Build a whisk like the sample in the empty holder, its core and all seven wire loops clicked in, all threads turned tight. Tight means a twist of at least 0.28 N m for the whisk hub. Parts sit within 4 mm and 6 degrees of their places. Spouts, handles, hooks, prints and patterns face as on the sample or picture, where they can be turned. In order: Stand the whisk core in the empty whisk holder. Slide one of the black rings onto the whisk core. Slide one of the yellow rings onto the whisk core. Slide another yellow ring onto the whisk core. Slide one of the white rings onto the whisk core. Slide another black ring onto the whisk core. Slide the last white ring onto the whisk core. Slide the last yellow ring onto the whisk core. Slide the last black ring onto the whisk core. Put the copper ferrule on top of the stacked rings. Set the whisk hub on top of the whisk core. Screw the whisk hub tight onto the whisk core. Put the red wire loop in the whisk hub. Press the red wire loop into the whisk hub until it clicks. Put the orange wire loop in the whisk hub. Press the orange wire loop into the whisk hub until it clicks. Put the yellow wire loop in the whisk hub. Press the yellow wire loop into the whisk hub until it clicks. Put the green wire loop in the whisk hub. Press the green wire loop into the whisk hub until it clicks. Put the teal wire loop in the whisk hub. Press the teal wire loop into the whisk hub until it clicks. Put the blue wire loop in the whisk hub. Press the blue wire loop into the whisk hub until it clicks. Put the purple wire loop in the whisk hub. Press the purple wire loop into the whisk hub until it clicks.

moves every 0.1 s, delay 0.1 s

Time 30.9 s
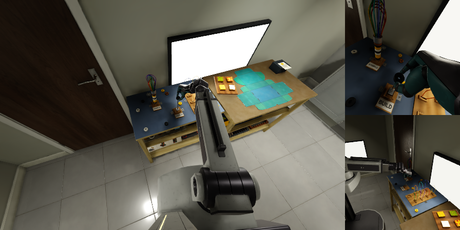C557 R510679408468594488466500594009t516524622i515565623m507532573r492529566l483531558e539630365

R501505501
R501505500
R500504501r500500499l501500502
hold
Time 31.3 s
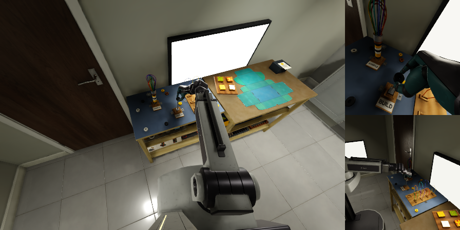C557 R510680408468594488466500594009t516524622i515565623m507532573r492529566l483531559e539632365

Rm500500501
Rr500500499
hold
R501507501
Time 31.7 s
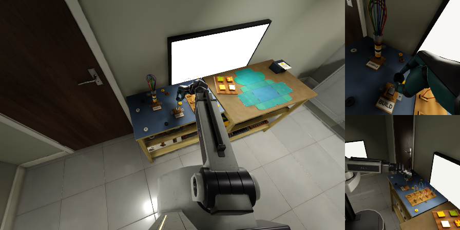C557 R510680408468594488466500594009t516524622i515565623m507532574r492529566l483531559e539632365

R501518500
R500531500i501494499
R500539501i501495499
R501543501t500507498i501494499
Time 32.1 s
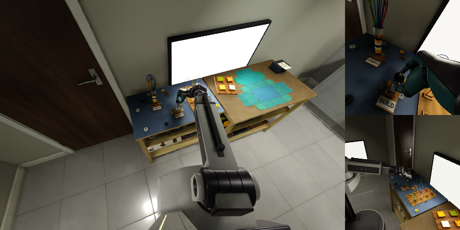C557 R510693408468594488466500594009t516524622i515565623m507532574r492529567l483531559e539642365

R501543500t500509498i501493499m500500498r500500497l501500500
R501536500t500511497i501491498m500500497l501500499
R501526501500501500500t500512497i501489498
R501515501t501510497i501491498m500500498l501500499
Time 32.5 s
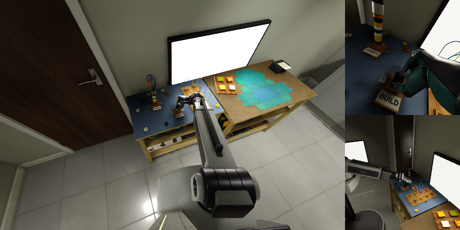C557 R510709408468594488467500594008t515525622i515565623m507533571r492529565l483531558e539655366

R500506500500500500500t501508498i501493499r499500498
Rt501506498i501495499m499500500l501500501
R501499501t500505499m500500502r499500499
R501499501l500500502
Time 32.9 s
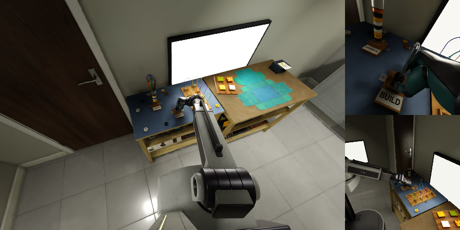C557 R510710408468594488466500594009t516525622i516565623m507532571r492529565l483530557e539656366

Rt500503500i500498500m500500501r500501500l500500501
Rt500501500i500501500m500500499r500500499l500500499
Rt500500499m500500498r500500499l501500499
Ri500501500
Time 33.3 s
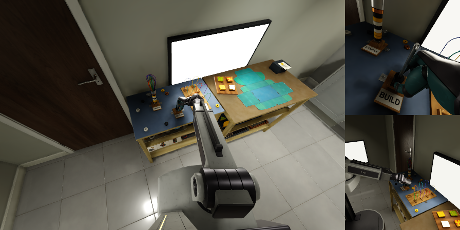C557 R510710408468594488466500594010t515524622i516566623m507533571r492529565l482530557e539656366

Rt500499500i499501500
Rt500499500i499502500
Rt501495500i500506500m500500502r500500502l500500502
Rt500492500i500511500m500500506r500501507l501499505
